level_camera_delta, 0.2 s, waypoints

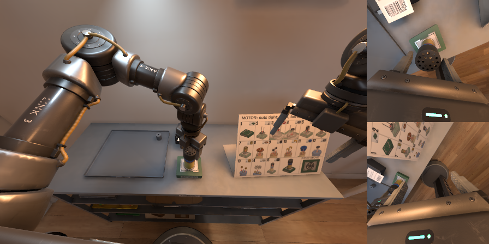R 299 248 196, 0 100 0, 70 0 -71, 110. L 27 438 296, 0 100 0, 75 0 -67, 72. Base. Camera 588, 0 67 74, 100 0 0

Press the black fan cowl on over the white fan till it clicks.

R500501500 L500487500499500500500
